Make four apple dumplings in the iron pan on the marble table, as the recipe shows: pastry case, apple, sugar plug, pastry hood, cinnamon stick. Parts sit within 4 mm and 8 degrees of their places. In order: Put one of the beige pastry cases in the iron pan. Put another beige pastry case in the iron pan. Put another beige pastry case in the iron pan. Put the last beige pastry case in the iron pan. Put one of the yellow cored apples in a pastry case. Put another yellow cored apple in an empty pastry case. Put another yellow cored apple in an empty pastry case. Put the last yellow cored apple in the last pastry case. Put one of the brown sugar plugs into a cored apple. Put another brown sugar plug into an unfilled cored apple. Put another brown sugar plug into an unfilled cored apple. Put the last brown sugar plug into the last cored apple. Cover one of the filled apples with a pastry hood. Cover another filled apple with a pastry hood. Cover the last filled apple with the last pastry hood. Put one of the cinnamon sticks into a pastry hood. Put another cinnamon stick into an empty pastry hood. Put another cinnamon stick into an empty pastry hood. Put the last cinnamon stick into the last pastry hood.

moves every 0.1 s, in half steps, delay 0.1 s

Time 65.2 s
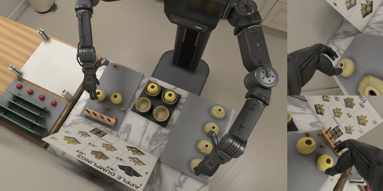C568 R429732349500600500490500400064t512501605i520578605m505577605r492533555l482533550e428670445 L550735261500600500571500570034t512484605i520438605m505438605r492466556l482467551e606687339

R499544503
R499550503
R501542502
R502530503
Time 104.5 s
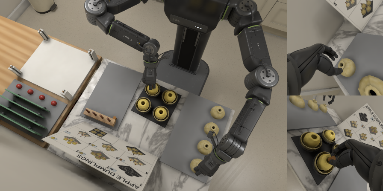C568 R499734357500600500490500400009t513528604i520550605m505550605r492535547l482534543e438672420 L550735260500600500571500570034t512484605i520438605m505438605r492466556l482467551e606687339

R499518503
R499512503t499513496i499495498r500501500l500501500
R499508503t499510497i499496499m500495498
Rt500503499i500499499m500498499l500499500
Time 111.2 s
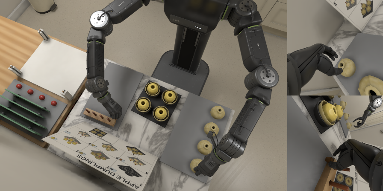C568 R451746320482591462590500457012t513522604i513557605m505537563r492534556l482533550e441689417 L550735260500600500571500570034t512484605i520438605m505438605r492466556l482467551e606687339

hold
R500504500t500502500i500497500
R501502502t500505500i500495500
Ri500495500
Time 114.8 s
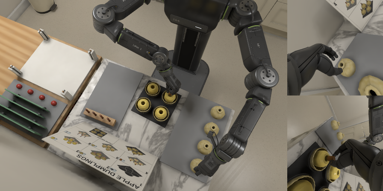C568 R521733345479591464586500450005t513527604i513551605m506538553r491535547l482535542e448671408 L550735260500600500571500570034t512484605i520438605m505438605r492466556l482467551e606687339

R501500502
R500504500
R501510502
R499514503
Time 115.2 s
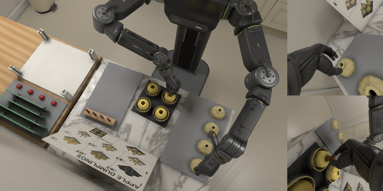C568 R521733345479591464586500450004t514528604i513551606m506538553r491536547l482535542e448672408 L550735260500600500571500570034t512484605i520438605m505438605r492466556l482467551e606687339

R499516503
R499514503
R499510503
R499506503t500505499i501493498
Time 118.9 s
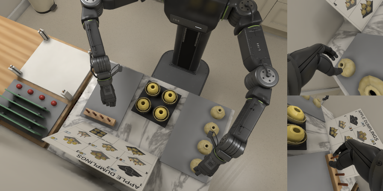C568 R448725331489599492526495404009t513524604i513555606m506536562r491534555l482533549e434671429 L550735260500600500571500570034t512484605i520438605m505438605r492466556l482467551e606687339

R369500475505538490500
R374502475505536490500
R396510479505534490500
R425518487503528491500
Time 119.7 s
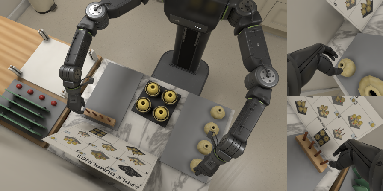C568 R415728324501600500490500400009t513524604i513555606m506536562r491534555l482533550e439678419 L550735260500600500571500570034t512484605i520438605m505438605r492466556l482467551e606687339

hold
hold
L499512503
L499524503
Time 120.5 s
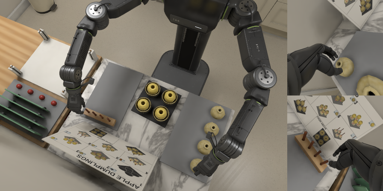C568 R415728324500600500490500401009t513524604i513555606m506536562r491534555l482533550e439678419 L550739260500600500571500570034t512484605i520438605m505438605r492466556l482467551e605689339

L501506504
L501502504t500496500i500502500m500502500
L502502503t500494500i500504500m500505500
Lt500494500i500504500
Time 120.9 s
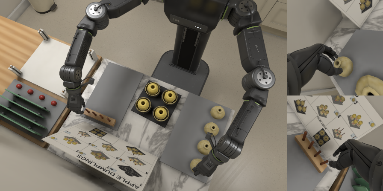C568 R415728324500600500490500401009t513524604i513555606m506536562r491534555l482533550e439678419 L549741260500600500571500570032t513483605i520438605m505438605r492466556l482467551e605690339

Lt500495500i500504500m500505500
Lt500495500i500504500m500505500
Lt500495500i500504500m500505500
Lt500501500i500504500m501500500
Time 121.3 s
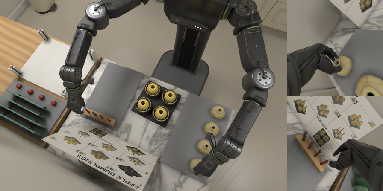C568 R415728324500600500490500401009t513524604i513555606m506536562r491534555l482533550e439678419 L550742260500600500571500570021t513477605i520443605m505444605r492466556l482467551e605690339

L501500504i500502500m500499499
Lt500493498m500503499r500500499l500500499
Lt501489498m500505499r500500497l501500498
L501496502t501492499m500503500
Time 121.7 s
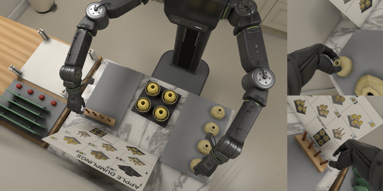C568 R415728324500600500490500401009t513524604i513555606m506536562r491534555l482533550e439678419 L549742260500600500571500570020t512477605i520446605m505444605r492466555l482467550e605690339

L501480502m500503499l501500498
L499460506m500504498r500500498l500500498
L491432515t500494498i499502499
L479416530r500500498l500499498
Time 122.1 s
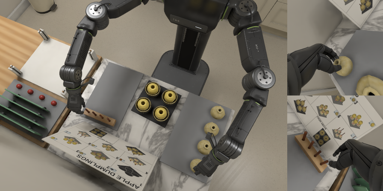C568 R415728324500600500490500401009t513524604i513555606m506536562r491534555l482533550e439678418 L549739260500600500571500570018t513475605i520445606m506445605r492466552l483467548e605689339

L459422555r500499498e527460501
L440442577t500493498i500503499m499504499e525466502
L427468593t500492498m499505499l500499499
L420486600r499499498l500499499
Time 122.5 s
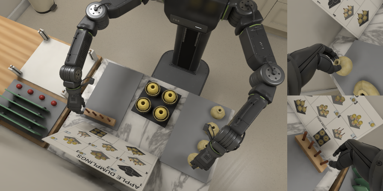C568 R416728324500600500490500401009t513524604i513555606m506536562r491534555l482533550e439678419 L543727268500600500571500570017t513475605i520445605m505445605r492465550l482466546e610683339

L416496602l500499498
L417498604
L417498604
L419498603e469494496
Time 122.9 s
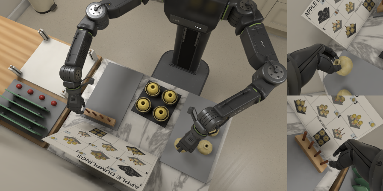C568 R415728324500600500490500401009t513524604i513555606m506536562r491534555l482533550e439678418 L529725284500600500571500570017t513474604i520445605m505446605r491464548l482465544e611681339

L418500601e459494496
L418500601e449496495
L417500604e440500496
L419498603e434500498
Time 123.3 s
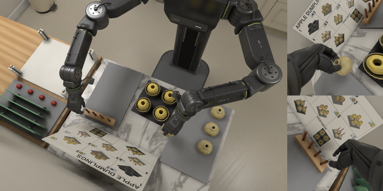C568 R415728324500600500490500401009t513524604i513555606m506536562r491534555l482533550e439677418 L515725302500600500571500570016t513474604i520446605m505446605r491464548l482465544e605680338

L418496601e431496500
L420498600e426500503
L420498600e421500506
L422500596e418498510
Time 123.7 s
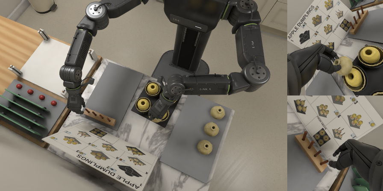C568 R415728324500600500490500401009t513524604i513555606m506536562r491534555l482533550e439678418 L501725319500600500571500570016t513474604i520446605m505446605r491464548l482465544e593680338

Re505498492 L436504582e446498509
L452506562e447502511
L474506536t499494499m500505498e465508509
L488506518
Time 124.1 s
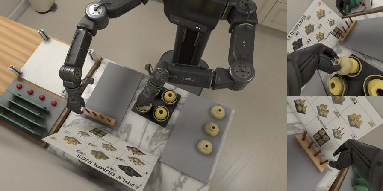C568 R415728324500600500490500401009t513524604i513555606m506536562r491534555l482533550e439677418 L488726333500600500571500570016t513474604i520446605m505446605r491464548l482465544e581679340

L499504506
hold
L503502501
hold
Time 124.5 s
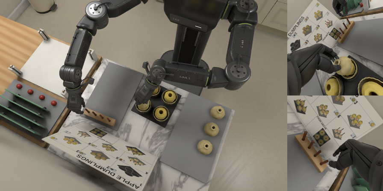C568 R415728324500600500490500400009t513524604i513555606m506536562r491534555l482533550e439676418 L487727335500600500571500570016t512474605i520446605m505446605r491464548l482465544e579681341

hold
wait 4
L504498499
hold
hold
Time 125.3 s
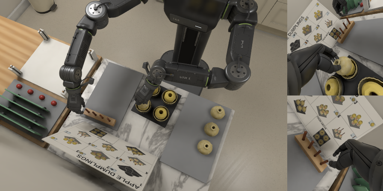C568 R415728324500600500490500401009t513524604i513555606m506536562r491534555l482533550e439676418 L487727335500600500571500570016t512474605i520446605m505446605r491464548l482465544e579681341

hold
L504514502
L505530504
L505538504
L504534502
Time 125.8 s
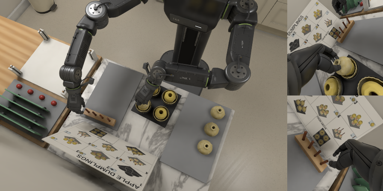C568 R415728324500600500490500401009t513524604i513555606m506536562r491534555l482533550e439676418 L487729335500600500571500570016t512474605i520446605m505446605r491464548l482465544e579682341

L503524501
L503518501
L503510501
Lt500492498i500501500
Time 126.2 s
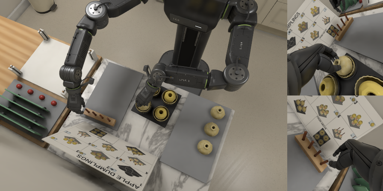C568 R415728324500600500490500401009t513524604i513555606m506536562r491534555l482533550e439676418 L487735335500600500571500570016t512475605i520446605m505446605r491464548l482465544e579685341

L501502502
Lt500494498m500504498
Lt500498500i500501500m500501500
L504498502t500501500i500500499m500499500
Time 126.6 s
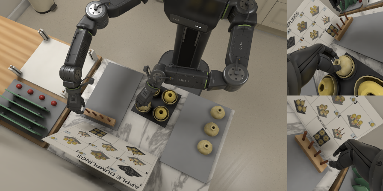C568 R415728324500600500490500401009t513524604i513555606m506536562r491534555l482533550e439676418 L487735335500600500571500570017t512475605i520446605m505446605r491464548l482465544e579685341

Lt500501500i500499500
Lt500502500i500498500m500498500
L503498501t500503500i500497500m500498500
Lt500504500i500496500m500497500
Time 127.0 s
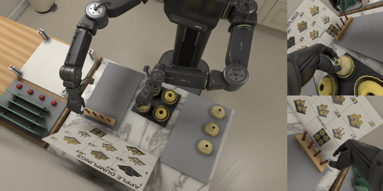C568 R415728324500600500490500401009t513524604i513555606m506536562r491534555l482533550e439676418 L487735335500600500571500570020t512477605i520444605m505444605r491464548l482465544e579685341

Lt500504500i500498500r500500501l500500501
Lm500499500r500501504l500501503
L503494501t500500499r500500503
L511480495r500499503l501502504
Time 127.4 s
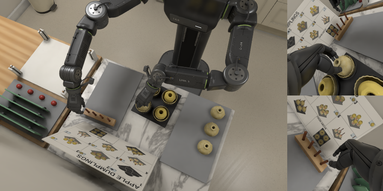C568 R415728324500600500490500401009t513524604i513555606m506536562r491534555l482533550e439676418 L487735335500600500571500570027t512481605i520441605m505441605r491465550l482465545e579685341

L523464485i500500501r500502503
L554464462r500502503
L582474442t500503500i500497500m500497500l500500501e581480485
L605486427r500500501l500500501
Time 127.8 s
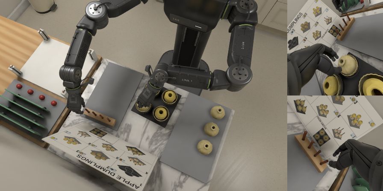C568 R415728324500600500490500401009t513524604i513555606m506536562r491534555l482533550e439676418 L490731333500600500571500570027t512480604i520441606m505441605r491466554l482467549e583683340

L612494420r500500501
L614496419
L614500419
L614498419e596492512
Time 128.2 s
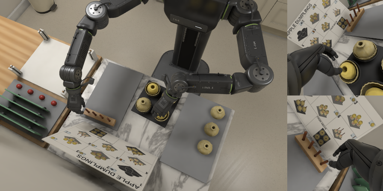C568 R415728324500600500490500401009t513524604i513555606m506536562r491534555l482533550e439676418 L509729319500600500571500570032t512483604i520438605m505438605r491466555l482467550e602682338

L614500419
L612498420
L612498420
L612498420
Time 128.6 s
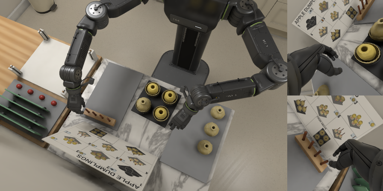C568 R415728324500600500490500401009t513524604i513555606m506536562r491534555l482533550e439677418 L528729305500600500571500570032t512483604i520438605m505438605r491466555l482467550e618681341

L612500420e557500522
L612502420e549496520
L607506423
L588518438
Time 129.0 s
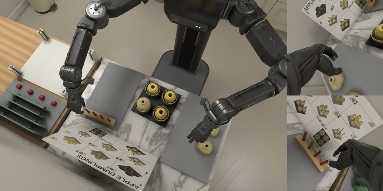C568 R416728324500600500490500401009t513524604i513555606m506536562r491534555l482533550e439676418 L547730291500600501571500570032t512483604i520438605m505438605r491466555l482467550e629681345

L563526457
L534526478
L513516491
L503508501
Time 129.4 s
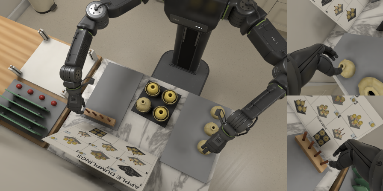C568 R416728324500600500490500401009t513524604i513555606m506536562r491534555l482533550e439676418 L560734282500600501571500570032t512483604i520438605m505438605r491466555l482467550e633682347

hold
L499502503
hold
hold
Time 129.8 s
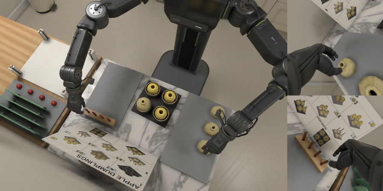C568 R416728324500600500490500401009t513524604i513555606m506536562r491534555l482533550e439676418 L560735282500600500571500570032t512483604i520438605m505438605r491466555l482467550e633683347

hold
hold
hold
L499498503
L498498504
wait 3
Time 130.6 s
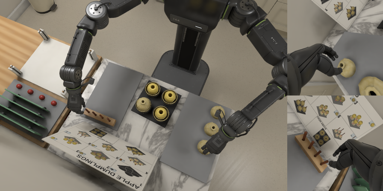C568 R416728324500600500490500401009t513524604i513555606m506536562r491534555l482533550e439676418 L560735282500600500571500570032t512483604i520438605m505438605r491466555l482467550e633683347

L499512503
L499524503
L501530504
L499526503
L501520502
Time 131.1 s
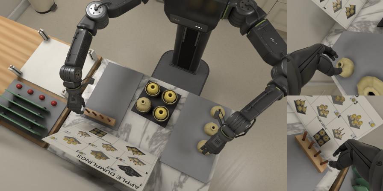C568 R416728324500600500490500401009t513524604i513555606m506536562r491534555l482533550e439676418 L559738282500600500571500570032t512483604i520438605m505438605r491466555l482467550e632684347

L501514502
hold
L499504503t500497500i500502500m500503500
Lt500495500i500504500m500505500
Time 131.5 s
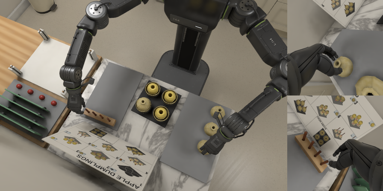C568 R416728324500600500490500401009t513524604i513555606m506536562r491534555l482533550e439676418 L560741282500600500571500570032t512483604i520438605m505438605r491466555l482467550e632685347

L499502503i500504500m500505500
Lt500496500i500504500m500505500
Lt500496500i500504500m500505500
Lt500499500i500504500m500505500
